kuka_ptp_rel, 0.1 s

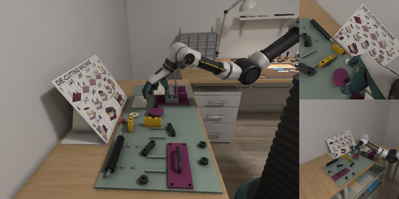R joints 44 15 70 7 -77 8, 641 -372 106, 0 0 -100, 97 -24 0, 69, tips 15 5 124, 24 88 125, 7 89 125, -10 40 66, -21 39 60. Torso joints 347. Base. Camera 919 304 455, -30 -85 -44, -93 36 -4

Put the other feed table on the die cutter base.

PTP_REL {A1 -0.02, A2 -0.03, A3 0.08, A4 -0.04, A5 -0.05, A6 0.02}
GRIP(68.2)
SET_base({forward 17.7, left -7.7, turn_left -2.39})
